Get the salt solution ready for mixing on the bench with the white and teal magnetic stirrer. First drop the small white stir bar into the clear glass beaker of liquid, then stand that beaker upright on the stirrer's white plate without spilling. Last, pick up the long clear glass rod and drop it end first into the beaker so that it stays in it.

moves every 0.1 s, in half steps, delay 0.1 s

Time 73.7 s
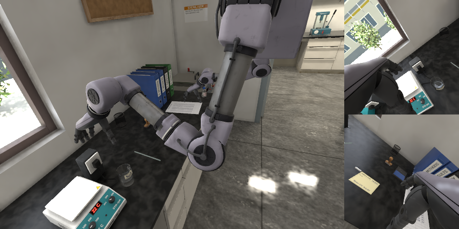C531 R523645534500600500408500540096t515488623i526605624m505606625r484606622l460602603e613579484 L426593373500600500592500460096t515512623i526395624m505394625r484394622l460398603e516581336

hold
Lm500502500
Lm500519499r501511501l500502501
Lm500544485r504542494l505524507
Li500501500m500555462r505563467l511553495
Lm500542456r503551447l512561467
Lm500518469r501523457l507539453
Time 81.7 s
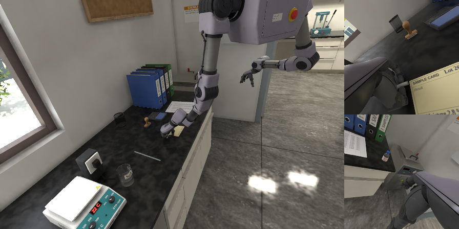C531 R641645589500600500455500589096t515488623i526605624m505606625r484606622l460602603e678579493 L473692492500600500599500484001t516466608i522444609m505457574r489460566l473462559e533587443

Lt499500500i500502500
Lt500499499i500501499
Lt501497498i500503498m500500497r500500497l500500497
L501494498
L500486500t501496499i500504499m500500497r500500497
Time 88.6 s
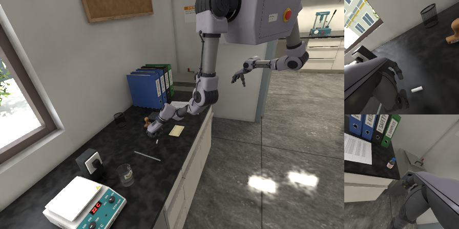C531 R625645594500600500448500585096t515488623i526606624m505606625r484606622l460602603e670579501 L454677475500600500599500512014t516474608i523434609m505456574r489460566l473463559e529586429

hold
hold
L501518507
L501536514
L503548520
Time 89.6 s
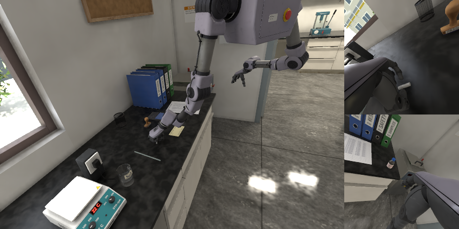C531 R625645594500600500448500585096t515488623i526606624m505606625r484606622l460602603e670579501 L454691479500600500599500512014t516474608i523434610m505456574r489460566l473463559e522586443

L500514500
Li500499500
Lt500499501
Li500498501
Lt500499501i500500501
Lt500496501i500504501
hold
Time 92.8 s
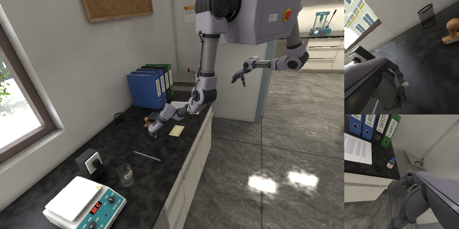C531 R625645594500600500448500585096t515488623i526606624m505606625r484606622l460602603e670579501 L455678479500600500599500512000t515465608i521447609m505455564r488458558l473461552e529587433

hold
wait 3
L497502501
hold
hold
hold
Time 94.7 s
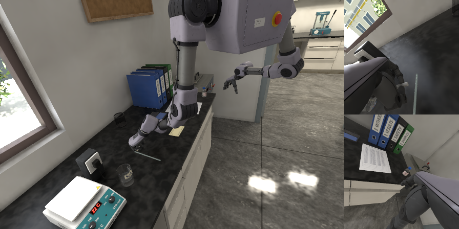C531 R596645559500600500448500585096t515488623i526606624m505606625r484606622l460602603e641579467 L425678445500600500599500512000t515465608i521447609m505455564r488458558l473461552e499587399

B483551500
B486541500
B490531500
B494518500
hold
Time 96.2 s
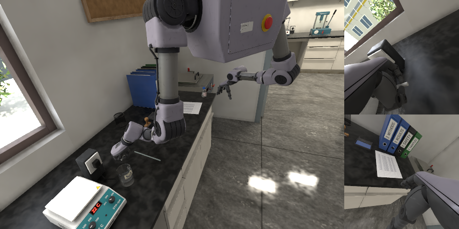C531 R582645544500600500448500585096t515488623i526606624m505606625r484606622l460602603e628579451 L415664421500600500600500500000t515465608i521447609m505455564r488458558l473461552e490585368

L522434426500524500500t502496499r500499499
L526472419500522500500
L525510425501516498500
L517534448501508498500
L509536466500504500500
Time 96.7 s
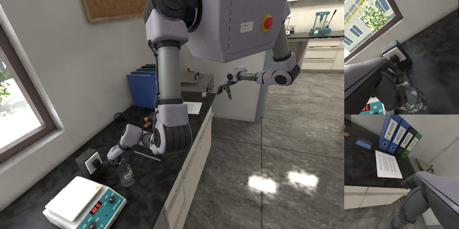C531 R582645543500600500448500585096t515488623i526606624m505606625r484606622l460602603e628579451 L420661404500600500599500486000t516465608i521447609m505455564r488457557l473461552e493576346

L505522487
L503508495
hold
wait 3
L501500503
hold
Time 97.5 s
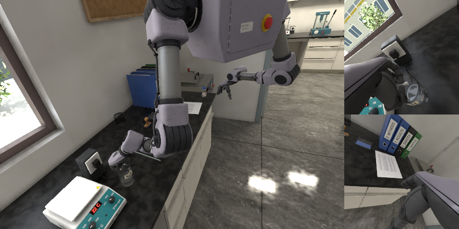C531 R582645543500600500448500585096t515488623i526606624m505606625r484606622l460602603e627579451 L420664402500600500599500485000t516465608i521447609m505455564r488457557l473461552e493576346

hold
hold
Lt501497499i500503499
Lt500499500i500501500
Lt500501500i500499500
hold
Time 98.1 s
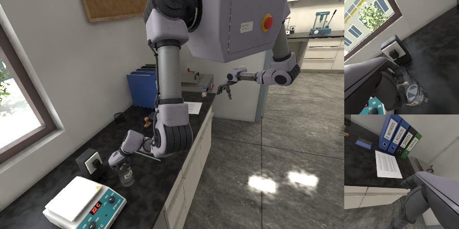C531 R582645543500600500448500585096t515488623i526606624m505606625r484606622l460602603e627579451 L420664403500600500599500486000t516465608i521446610m505455564r488457557l473461552e493576346

Li500499499
Lt500501500i500499500
Lt500504500i500497500
Lt500506500i501493500m500501503r500501503l500501502
Lt500504500m500501506r500501505l500501504
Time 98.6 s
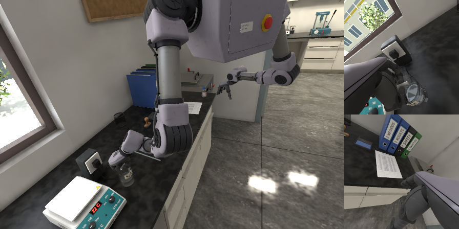C531 R582645543500600500448500585096t515488623i526606624m505606625r484606622l460602603e627579451 L420664403500600500599500485004t516468608i522443609m505455564r488458557l473461552e493576346

Lt500501500m500501507r500502506l500501505
Lt500499500m500500506r500501505l500501504
L504492502m500500504r500501504l500500503
L506484506t500499500m500500503l500500502
L508482507r500500502
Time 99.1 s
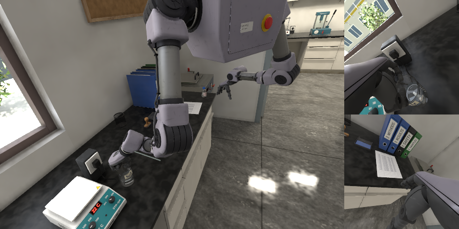C531 R582645543500600500448500585096t515488623i526606624m505606625r484606622l460602603e627579451 L421663403500600500599500485008t516470608i522438609m505457573r489460565l473462558e493576345

L505486507r500500501
L503492504
L501496503
hold
hold
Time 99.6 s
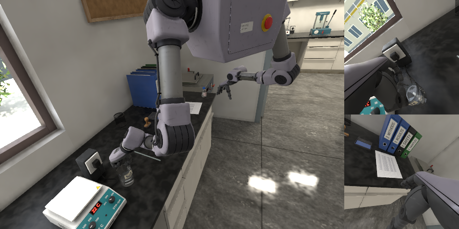C531 R582645543500600500448500585096t515488623i526606624m505606625r484606622l460602603e627579451 L422660404500600500599500486008t516470608i522438609m505457574r489460566l473462559e494576345

hold
Lt500503504i500495506m500500504r500500501
Lt499514513i501482515m500495523r500502513l501502506
Lt499526516i503467516m500472544r500493537l500500526
Lt500533511i503467508m500448544r497456553l496475546
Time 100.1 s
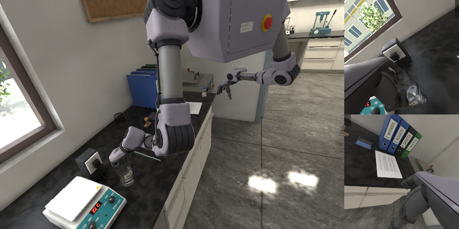C531 R582645543500600500448500585096t515488623i526606624m505606625r484606622l460602603e627579451 L422660404500600500599500486023t515478617i523425621m505456589r489462574l473464563e494576345

Lt500529502i502476499m500448526r495439542l489445540
Lm500467508r496448518l488441518
Lm500482500r497470500
Lr499487498l497485495
Ll498493497
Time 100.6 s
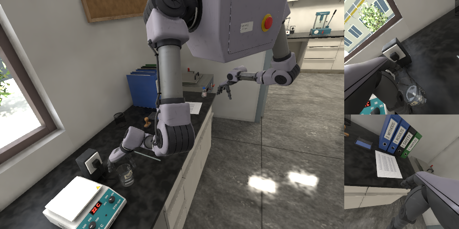C531 R582645543500600500448500585096t515488623i526606624m505606625r484606622l460602603e627579451 L422660404500600500599500485096t515511623i526395624m505396626r484398623l462404606e494576345

Ll499495498
hold
hold
hold
hold
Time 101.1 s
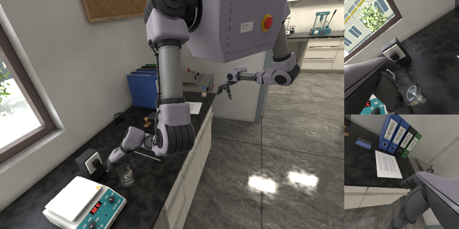C531 R582645543500600500448500585096t515488623i526606624m505606625r484606622l460602603e627579451 L422660404500600500599500485096t515512623i526395624m505394625r484394622l461399604e494576345

hold
hold
hold
hold
hold
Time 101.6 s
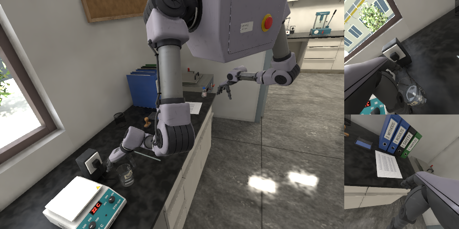C531 R582645543500600500448500585096t515488623i526606624m505606625r484606622l460602603e627579451 L422660404500600500599500485096t515512623i526395624m505394625r484394622l461399604e494576345

hold
hold
hold
hold
hold
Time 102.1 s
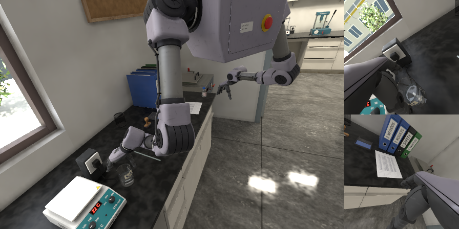C531 R582645543500600500448500585096t515488623i526606624m505606625r484606622l460602603e627579451 L422660404500600500599500486096t515512623i526395624m505394625r484394622l461399604e494576345

hold
hold
hold
hold
hold
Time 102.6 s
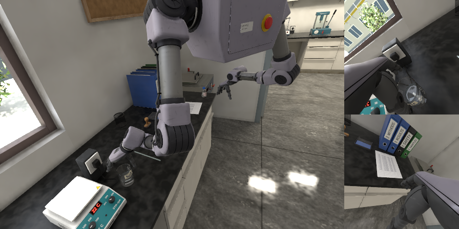C531 R582645543500600500448500585096t515488623i526606624m505606625r484606622l460602603e627579451 L422660404500600500599500485096t515512623i526395624m505394625r484394622l461399604e494576345

hold
hold
hold
hold
hold
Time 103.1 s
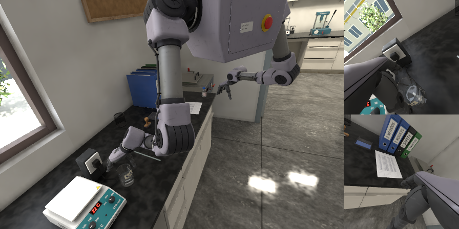C531 R582645543500600500448500585096t515488623i526606624m505606625r484606622l460602603e627579451 L422660404500600500599500485096t515512623i526395624m505394625r484394622l461399604e494576345

hold
hold
hold
hold
hold
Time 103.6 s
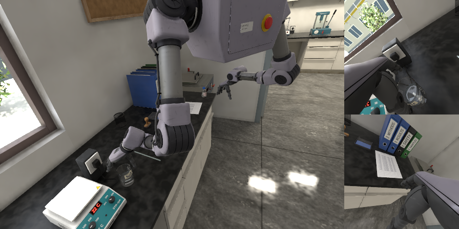C531 R582645543500600500448500585096t515488623i526606624m505606625r484606622l460602603e627579451 L422660404500600500599500485096t515512623i526395624m505394625r484394622l461399604e494576345

hold
hold
hold
hold
hold
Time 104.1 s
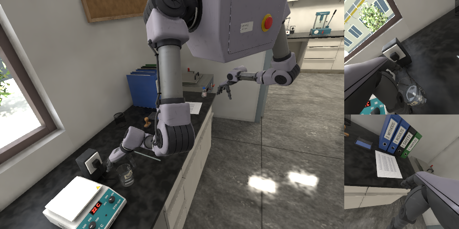C531 R582645543500600500448500585096t515488623i526606624m505606625r484606622l460602603e627579451 L422660404500600500599500485096t515512623i526395624m505394625r484394622l461399604e494576345

hold
hold
hold
hold
hold
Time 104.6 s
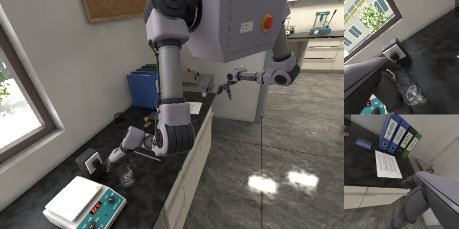C531 R582645543500600500448500585096t515488623i526606624m505606625r484606622l460602603e627579451 L422660404500600500599500485096t515512623i526395624m505394625r484394622l461399604e494576345

hold
hold
L500516500
L500532500
L502542501
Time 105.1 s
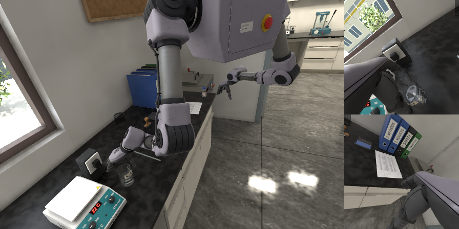C531 R582645543500600500448500585096t515488623i526606624m505606625r484606622l460602603e627579451 L422663404500600500599500485096t515512623i526395624m505394625r484394622l461399604e494577347

L502544501
L500540500
L500532500
L500518500
hold
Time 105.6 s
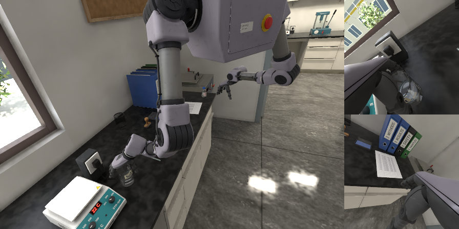C531 R582645543500600500448500585096t515488623i526606624m505606625r484606622l460602603e627579451 L422672404500600500599500485096t515512623i526395624m505394625r484394622l461399604e494579352

hold
hold
hold
Lt500492501i499507501m500503500r500502500l500502501
Lt500489501i499510501m500505500r500505500l501504502
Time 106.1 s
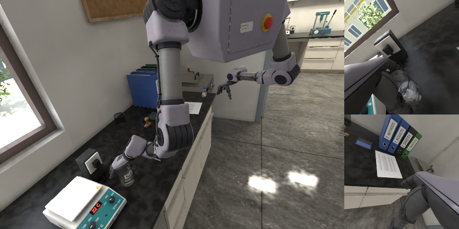C531 R582645543500600500448500585096t515488623i526606624m505606625r484606622l460602603e627579451 L422673404500600500599500486096t515512623i526395624m505394625r484394622l461400604e494579352

Lt500490501i499509501m500506500l501504502
Lt500492501i499507501m500506501r500504500l501504502
Lt500492500i499507500m500506500r500504500l501505502
Lm500505500
Lt500495500i500505500m500504500r500504500l501504501
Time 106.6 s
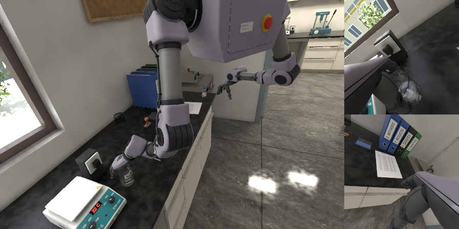C531 R582645544500600500448500585096t515488623i526606624m505606625r484606622l460602603e627579451 L422672404500600500599500485074t515495624i524410625m505404625r485401622l463408608e494579352

Lt500494500i500501500m500505500r500504500l501503501
Lt500494500m500505500r500504500l501505501
Lt500495500m500505500r500504500l502507501
Lt500501500m500501500r500504500
Lt500494500i500505500m500501500r501506500l500501500
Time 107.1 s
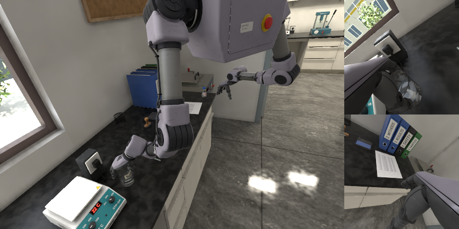C531 R582645544500600500448500585096t515488623i526606624m505606625r484606622l460602603e627579451 L422672404500600500599500485067t515491624i524410625m505408625r485407622l464417610e494579352

Lt501487500i499508501m500503500r501508500
Lt501481498i499510500m500505499
L500498500
L498488499i499511500m500506500
L498474499r500502500
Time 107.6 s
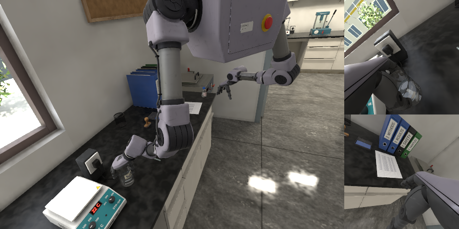C531 R582645544500600500448500585096t515488623i526606624m505606625r484606622l460602603e627579451 L422672404500600500599500486064t515488624i524411625m505408625r486414622l464416610e494579352

L498462499
L500454500
L500442500
L500430500
L500420500
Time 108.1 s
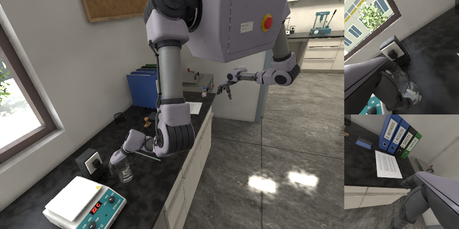C531 R582645544500600500448500585096t515488623i526606624m505606625r484606622l460602603e628579451 L422661404500600500599500486064t515489624i524412625m505408625r486415622l464416610e494575344

L499418502
L499426502
L497440501
L498458499
L500470500
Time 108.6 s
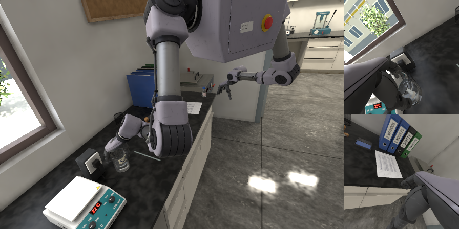C531 R582645544500600500448500585096t515488623i526606624m505606625r484606622l460602603e628579451 L422642404500600500599500486064t515489624i524412625m505408625r486415622l464416610e491570336

L500484500
hold
hold
L498500499
L490500493500496500500
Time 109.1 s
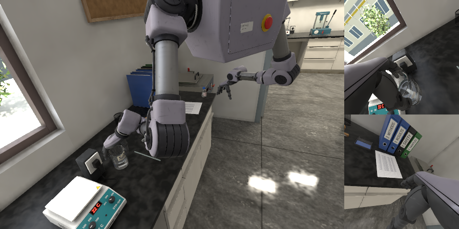C531 R582645544500600500448500585096t515488623i526606624m505606625r484606622l460602603e627579451 L422640404500600500599500485064t515489624i524412625m505408625r486415622l464416610e490569335

L479498484500492500500
L466498475500490500500
L455498469500486500500
L445498459499482502500
L435498453499478502500
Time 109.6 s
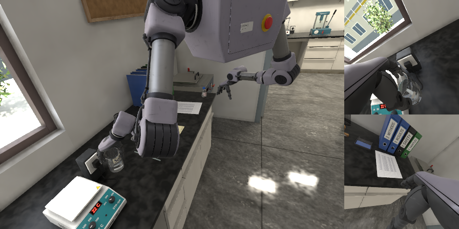C531 R582645543500600500448500585096t515488623i526606624m505606625r484606622l460602603e628579451 L414640399500600501600500495064t515489624i524412625m505408625r486415622l464416610e480564331

L430498448498476499500
L427498446500476500500
L428498445500476500500
L428500445499476502500
L425498445497474501500
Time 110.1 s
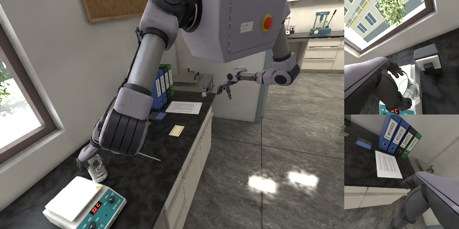C531 R582645543500600500448500585096t515488623i526606624m505606625r484606622l460602603e628579451 L396640385501600501599499516064t515489624i524412625m505408625r486415622l464416610e463554328

L428498447499476502500
L436502454500480500500
L445508459500484500500
L454510468499488502500
L464512474499490502500
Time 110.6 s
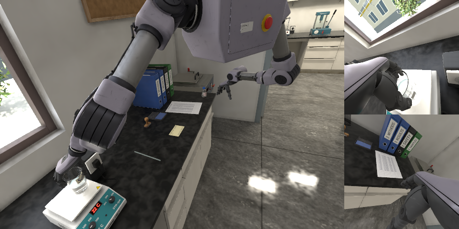C531 R582645544500600500448500585096t515488623i526606624m505606625r484606622l460602603e628579451 L379641373500600501594499533064t515489624i524412625m505408625r486415622l464416610e454552331

L479514484
L489516492
L497516496
L500514500
L500510500498498499500
